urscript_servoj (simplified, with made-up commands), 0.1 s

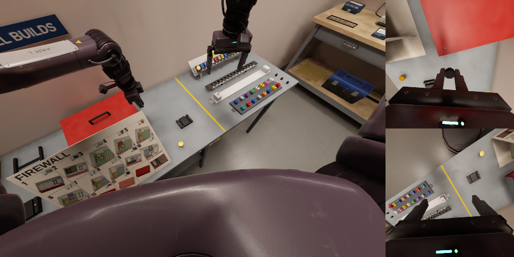R joints 135 27 -132 89 -74 39 142, 536 -202 340, 0 0 -100, 0 100 0, 110. L joints 100 31 -111 81 -70 8 61, 579 169 166, 10 -5 -99, 98 18 9, 23. Torso joints 813. Base. Camera 122 -11 666, 48 -8 -87, -17 -99 0
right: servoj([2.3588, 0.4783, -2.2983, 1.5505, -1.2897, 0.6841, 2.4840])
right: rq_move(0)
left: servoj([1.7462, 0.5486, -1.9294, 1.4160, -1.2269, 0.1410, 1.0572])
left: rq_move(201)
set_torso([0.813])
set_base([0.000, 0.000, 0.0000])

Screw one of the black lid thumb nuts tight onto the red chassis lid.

right: servoj([2.3565, 0.4779, -2.2985, 1.5504, -1.2882, 0.6825, 2.4849])
left: servoj([1.7092, 0.6587, -1.8654, 1.4967, -1.2344, 0.0846, 1.3603])
left: rq_move(224)
set_base([0.000, 0.000, 0.0004])
